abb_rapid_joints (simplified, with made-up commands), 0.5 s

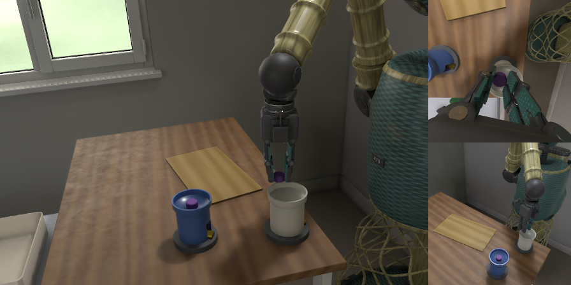R joints 162 -9 38 106 -6 -54 149, 566 153 1002, 0 -1 -100, -96 29 -1, 26. Torso joints 462. Camera 859 928 1451, -17 -90 -41, -97 21 -7
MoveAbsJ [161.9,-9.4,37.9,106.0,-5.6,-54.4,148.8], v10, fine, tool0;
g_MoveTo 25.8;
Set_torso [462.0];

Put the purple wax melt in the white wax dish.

MoveAbsJ [161.9,-11.0,39.5,105.7,-4.5,-53.7,150.1], v60, fine, tool0;
g_MoveTo 24.6;
